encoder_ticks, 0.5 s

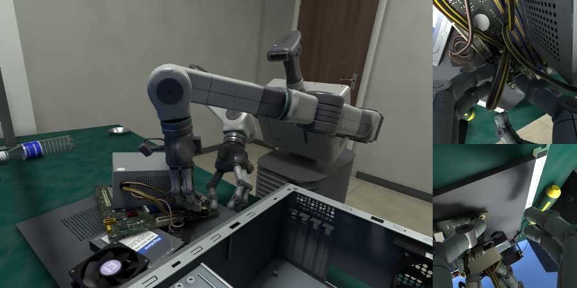R joints 141 7 -112 97 65 -45 17, 754 179 46, 56 41 -71, -14 90 41, 44, tips 0 -31 145, 12 30 147, -12 30 146. L joints 132 4 -92 35 104 -109 77, 826 140 81, -19 1 -98, -71 -70 13, 24, tips 0 21 145, 12 -20 146, -12 -20 146. Torso joints 20. Camera 1114 528 355, -65 -70 -31, -74 67 5
3647,2131,774,3153,2784,1534,2247,44,0,-31,145,12,30,147,-12,30,146,3548,2092,1002,2450,3226,807,2929,24,0,21,145,12,-20,146,-12,-20,146,20

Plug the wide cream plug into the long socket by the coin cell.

3643,2132,773,3151,2781,1538,2248,48,0,-35,146,12,30,147,-12,30,146,3549,2108,1004,2475,3228,815,2938,26,0,22,146,12,-22,147,-12,-22,146,20
